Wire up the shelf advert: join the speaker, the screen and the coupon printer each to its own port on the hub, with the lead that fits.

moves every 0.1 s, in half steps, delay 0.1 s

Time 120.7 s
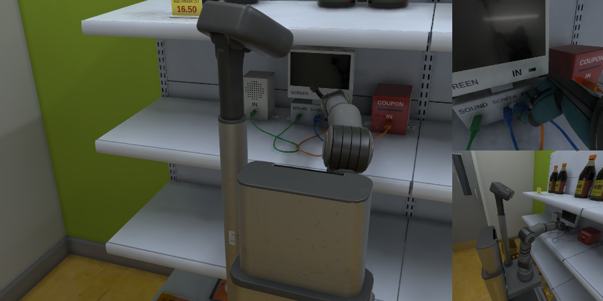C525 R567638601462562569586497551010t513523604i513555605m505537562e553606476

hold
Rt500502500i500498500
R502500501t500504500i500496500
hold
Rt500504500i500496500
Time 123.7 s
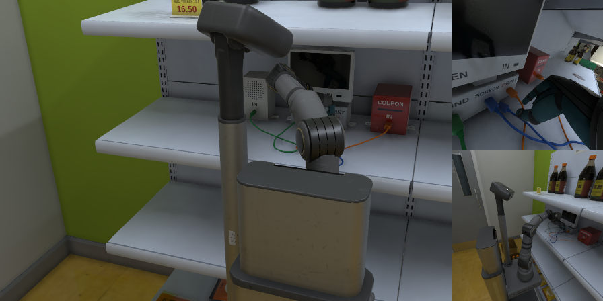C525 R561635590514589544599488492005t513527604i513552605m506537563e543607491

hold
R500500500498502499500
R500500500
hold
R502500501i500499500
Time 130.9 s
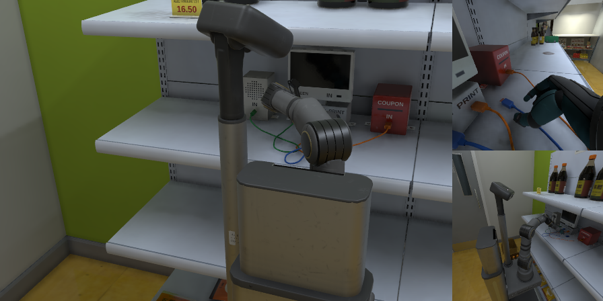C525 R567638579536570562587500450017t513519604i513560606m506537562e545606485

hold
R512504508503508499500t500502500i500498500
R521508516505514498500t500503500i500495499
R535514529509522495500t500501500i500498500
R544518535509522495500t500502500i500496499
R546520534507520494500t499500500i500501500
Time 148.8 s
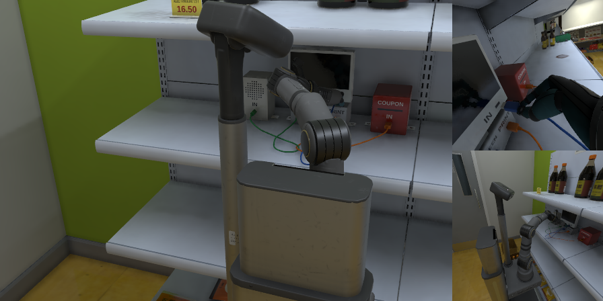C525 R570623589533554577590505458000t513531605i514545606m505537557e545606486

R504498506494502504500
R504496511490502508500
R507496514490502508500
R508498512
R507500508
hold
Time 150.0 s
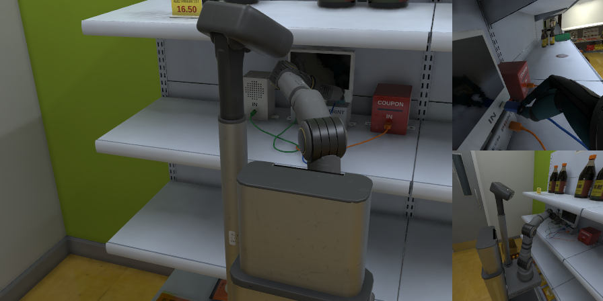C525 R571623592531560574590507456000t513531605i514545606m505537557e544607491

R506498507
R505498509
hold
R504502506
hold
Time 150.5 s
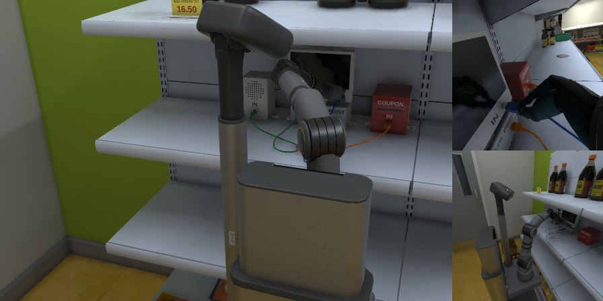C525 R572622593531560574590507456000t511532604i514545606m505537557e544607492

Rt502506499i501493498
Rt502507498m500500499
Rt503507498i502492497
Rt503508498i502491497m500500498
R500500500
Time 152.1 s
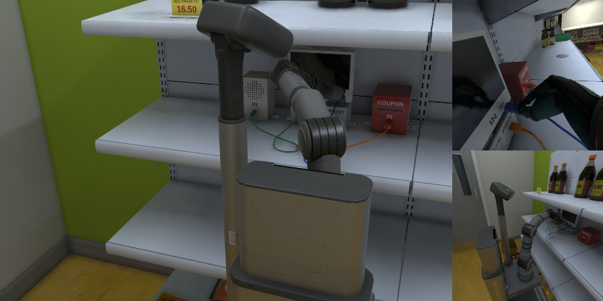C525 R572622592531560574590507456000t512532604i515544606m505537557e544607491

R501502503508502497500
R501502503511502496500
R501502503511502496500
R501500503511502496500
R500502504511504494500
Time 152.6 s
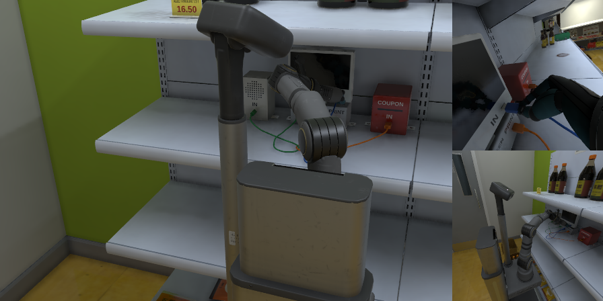C525 R572622592534554577589507456000t512532604i515544606m505537557e544607490

R500502504511504494500
R500502504511504496500t501507499i500493498
R503502503508502497500t502507498i501492497m500500499
Rt502507498
Rt502507498m500500498
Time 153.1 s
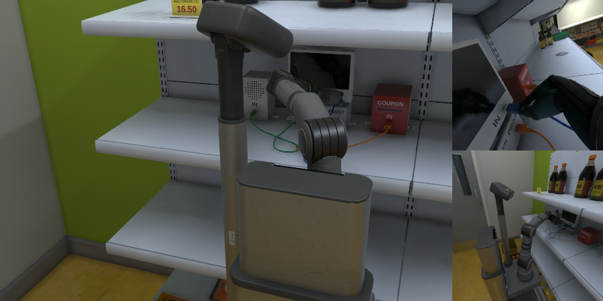C525 R571622593538546580589508454000t511533605i514544606m505537557e544607489

hold
hold
hold
R504500506503502503500
R504502506504504506500
R503502508505504509500
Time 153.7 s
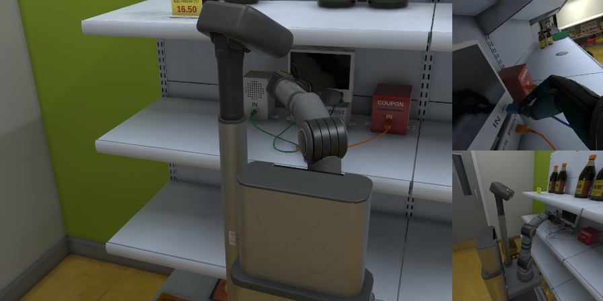C525 R572622593538546581588509454000t511533605i514545606m505537555e544607489

R505502509505504509500
R506502511504504506500
R506502511
R506502511
hold
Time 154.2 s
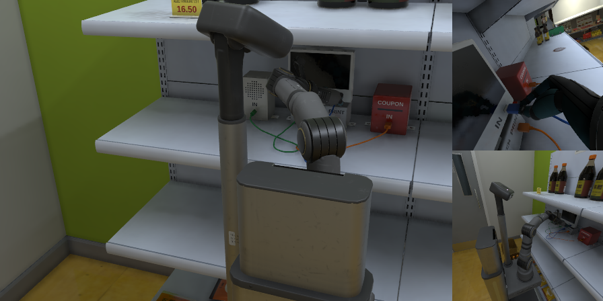C525 R572622593538545581586514451000t511533604i514545606m505537555e543607491

hold
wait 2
R506504511500502500500
R509504515
R509504519
R509504519500502500500
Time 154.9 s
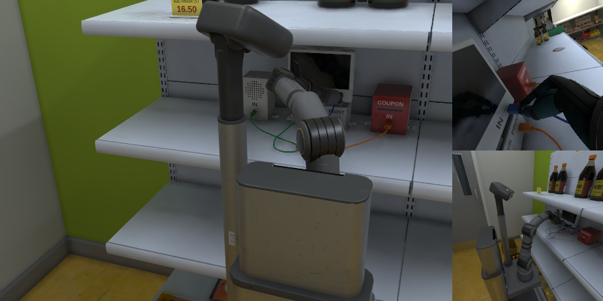C525 R572622594539545580586514450000t510534604i514546606m505537555e543607492

hold
hold
R508506512
hold
hold
R505502504
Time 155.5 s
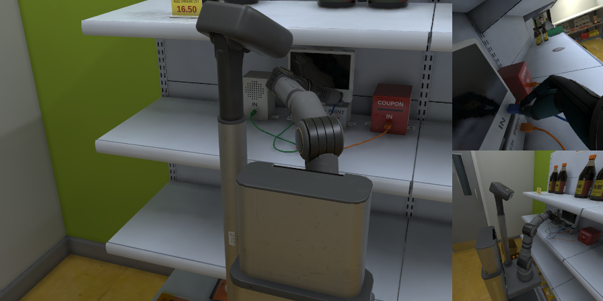C525 R572622595540545580585514450000t510534604i514546606m505537555e543608493

R503500499
R501500498t503501499i500496498m500500501
R501500498t502492500i499506500m500500505
R499498497t502487500i499513499m500499506
R500496496t501485500i498515499m500498504
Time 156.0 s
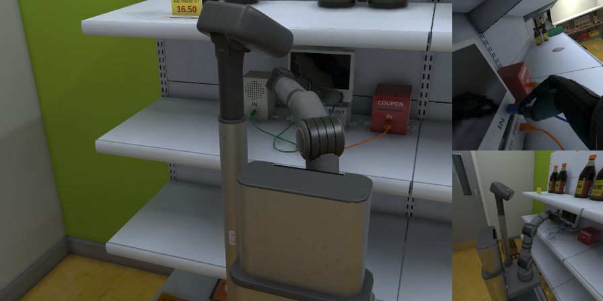C525 R572622594540545580585514450000t512531604i514547606m505537558e543608493

R501490494i499511500m500500503
R499484488t500495500i499505500
R490476469t500499500
R479470444499498497500t500499500i500501500
R466464410498494495500t500493500i500507500
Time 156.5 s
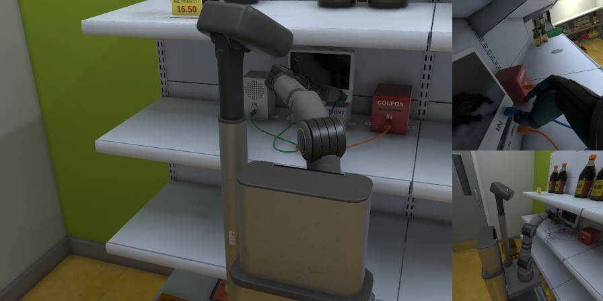C525 R571619591540545580585514450017t513519604i513560605m505536562e543607490

R457462386495490491500t500488500i500512500
R458466384495488491500t500485500i500515500
R463474398495488491500
R474484427494492493500
R483490451495494496500
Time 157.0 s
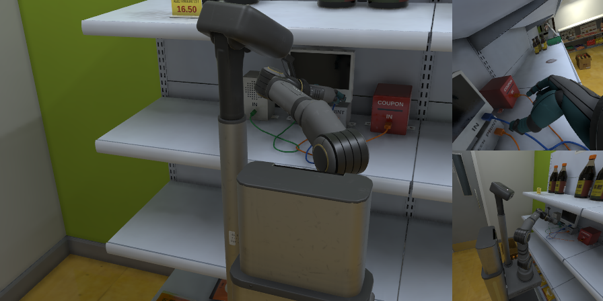C525 R562612568536544582590507457039t512504604i513576605m505536562e549606470

R491496476
hold
hold
hold
hold
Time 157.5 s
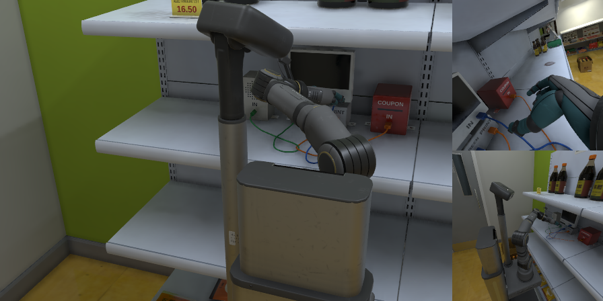C525 R560611563535545582591505459041t512503604i513576605m505536562e551607465

hold
hold
R504500502
hold
hold
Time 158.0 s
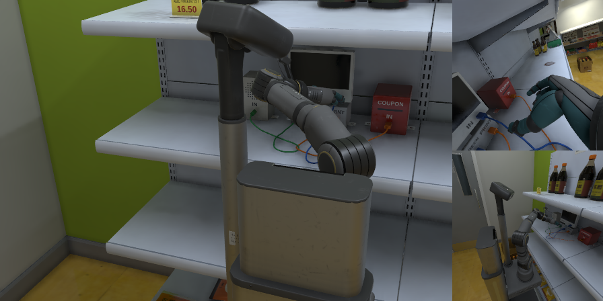C525 R560611563535545582591505458041t512503604i513576605m505536562e551607465

hold
hold
hold
hold
hold
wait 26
done
